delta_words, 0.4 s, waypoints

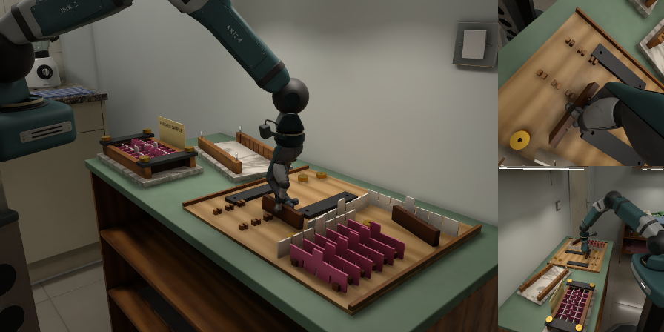R 89 394 857, 32 80 -51, -42 60 68, 0, tips 44 58 114, 19 43 117, 5 40 110. Base. Camera 1254, 0 33 94, 100 1 0

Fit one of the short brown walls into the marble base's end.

R up 35 tipaway 0t493504499i501497498m500500500
